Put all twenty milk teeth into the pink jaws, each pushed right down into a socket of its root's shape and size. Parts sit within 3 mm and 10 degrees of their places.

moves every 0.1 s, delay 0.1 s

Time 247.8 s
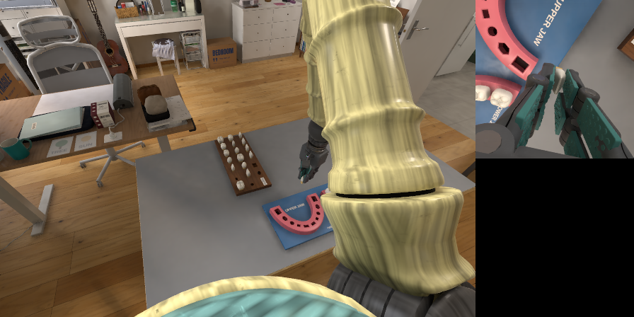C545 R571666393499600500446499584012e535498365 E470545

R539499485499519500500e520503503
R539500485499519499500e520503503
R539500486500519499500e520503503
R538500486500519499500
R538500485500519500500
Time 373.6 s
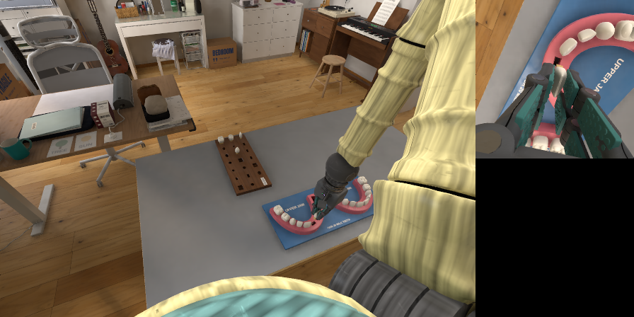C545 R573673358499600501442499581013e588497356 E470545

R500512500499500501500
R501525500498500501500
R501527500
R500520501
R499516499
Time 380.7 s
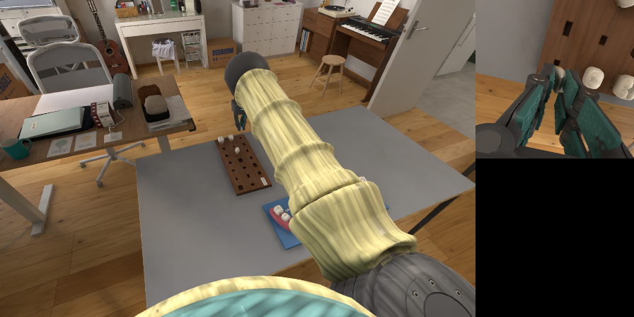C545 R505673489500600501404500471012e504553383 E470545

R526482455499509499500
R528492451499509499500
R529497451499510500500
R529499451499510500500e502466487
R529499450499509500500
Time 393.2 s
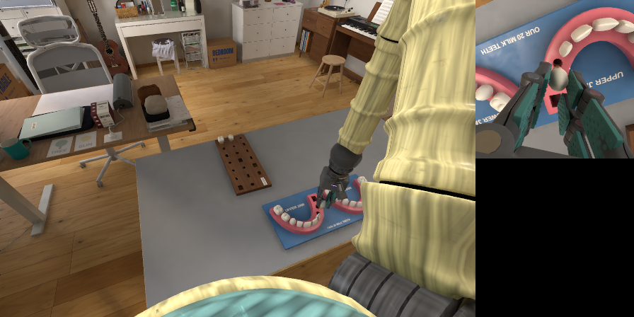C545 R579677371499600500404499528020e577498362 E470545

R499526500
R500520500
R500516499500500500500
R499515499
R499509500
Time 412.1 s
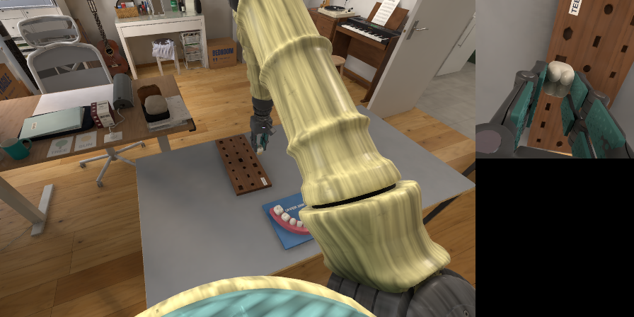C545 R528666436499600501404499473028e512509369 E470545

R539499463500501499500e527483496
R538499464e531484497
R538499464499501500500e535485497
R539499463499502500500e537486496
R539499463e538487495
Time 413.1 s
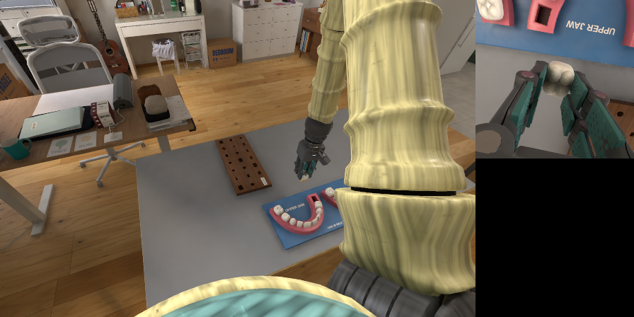C545 R571668394499600500402499478028e555496364 E470545

R523512478500501500500e530506501
R513511487e519508503
R506509493
R502505498
hold
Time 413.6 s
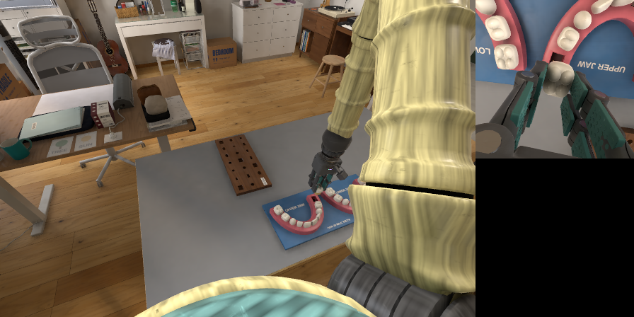C545 R578673388499600500402499479028e565499365 E470545

hold
R499499499
hold
hold
R499513500499500500500
R499525499
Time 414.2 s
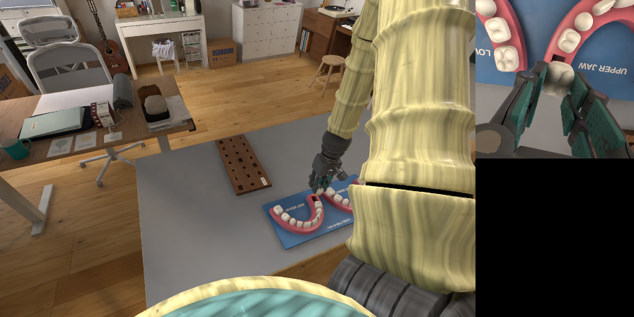C545 R578674388499600500402499479028e565501366 E470545

R499527500499500499500
R500520501
R500516499
R500515498
R500509499
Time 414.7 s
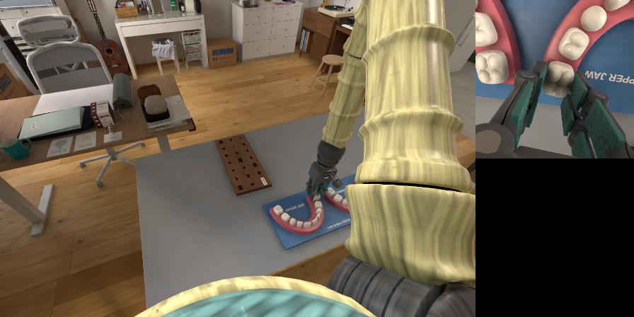C545 R578686388500600499402500479028e569511372 E470545

R500503499
R499502499500500500500
hold
hold
R500502500500500500510
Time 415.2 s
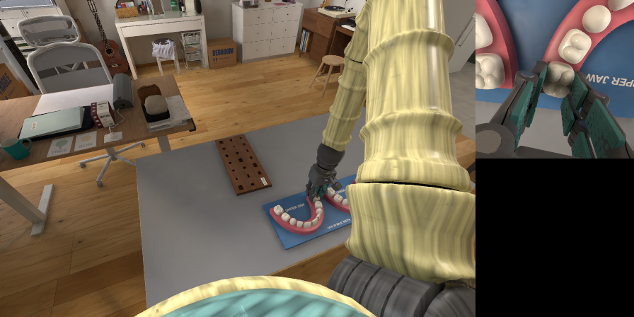C545 R578687388500600499402499479028e568511373 E470545

R500502500500500500509
hold
hold
R500499499
R500493499
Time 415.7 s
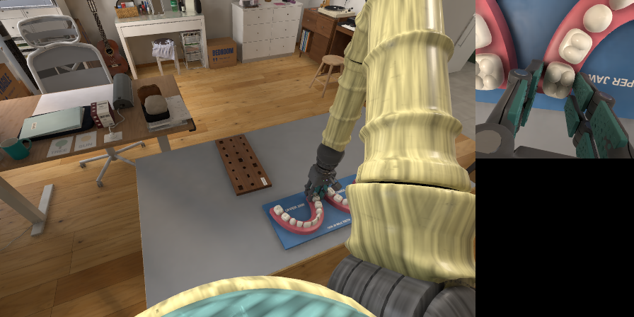C545 R578688388499600499402499479038e569512373 E470545

R499485500
R499476500
R499468499500500500533
R497458494
R496451489500500500540
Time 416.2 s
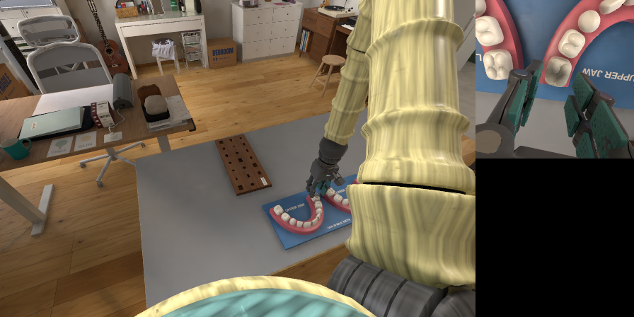C545 R578676387499600499402499479047e564499365 E470545

R495448484500500500540
R495450482500500500532
R495459483e476466469
R496470486e478476477
R497484493e487488488
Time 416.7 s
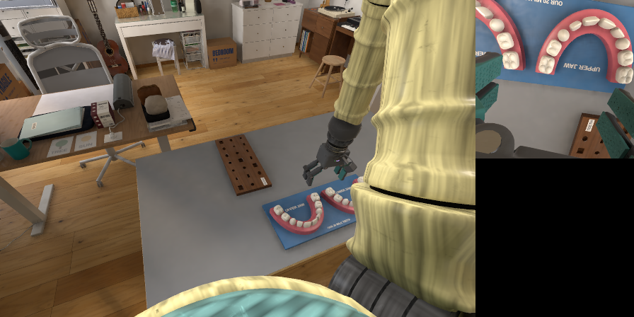C545 R576651379499600500402499479112e554479348 E470545

Re495497497
R501500500499500500500
hold
R499500500
hold
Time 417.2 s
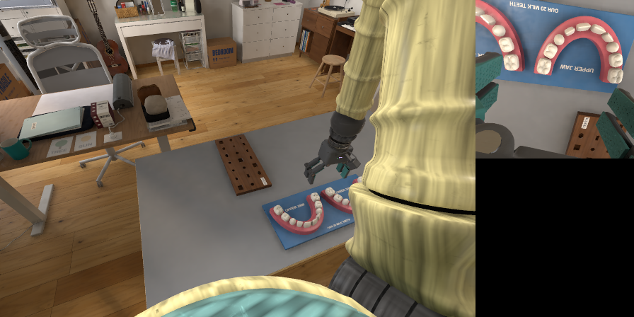C545 R575649378499600499402499479112e553478347 E470545

hold
hold
hold
hold
hold
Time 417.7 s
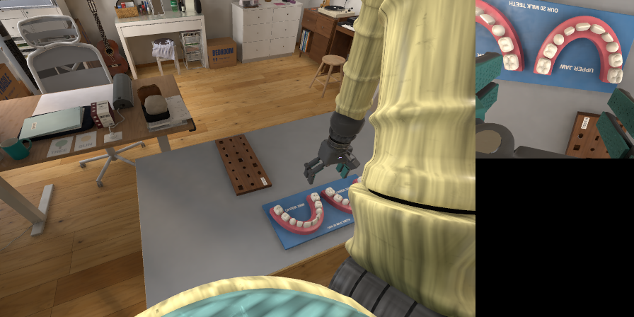C545 R575649378499600499402499479112e553478347 E470545

hold
hold
hold
hold
hold
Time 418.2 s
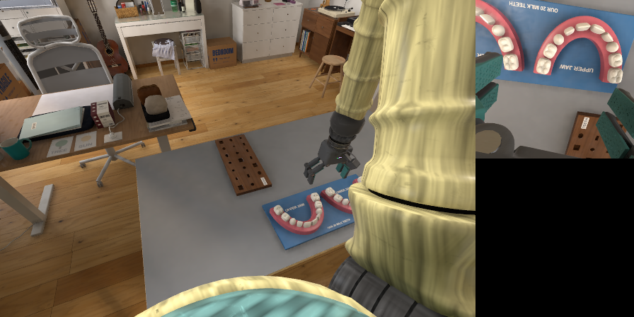C545 R575649378499600499402499479112e553478347 E470545

hold
hold
hold
hold
hold
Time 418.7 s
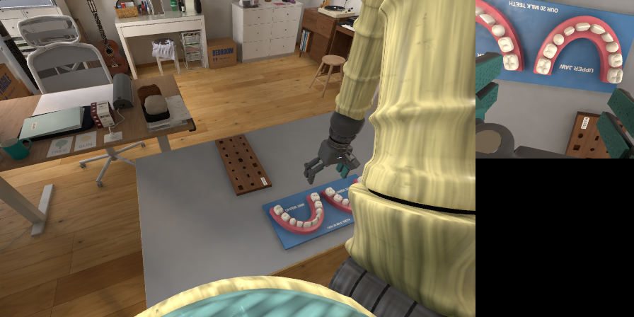C545 R575649378499600499402499479112e553478347 E470545

done
